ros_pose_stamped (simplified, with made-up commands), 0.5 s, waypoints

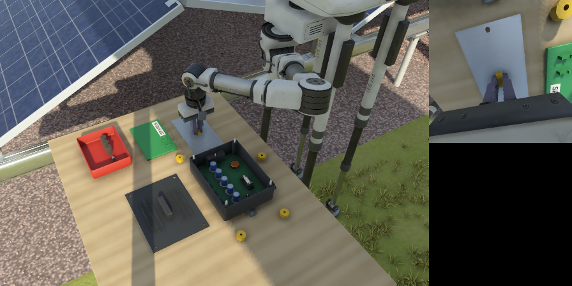R 592 33 15, 0 0 -100, 100 -3 0, 11. Base. Camera 1036 902 914, -36 -61 -70, -86 51 0
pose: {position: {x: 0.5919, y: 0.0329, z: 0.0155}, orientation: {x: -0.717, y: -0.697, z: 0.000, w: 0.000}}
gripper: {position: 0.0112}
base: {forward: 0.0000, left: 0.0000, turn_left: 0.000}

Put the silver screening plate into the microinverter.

pose: {position: {x: 0.5919, y: 0.0329, z: 0.0655}, orientation: {x: -0.717, y: -0.697, z: -0.002, w: 0.000}}
gripper: {position: 0.0002}
base: {forward: -0.0005, left: 0.0003, turn_left: 0.000}
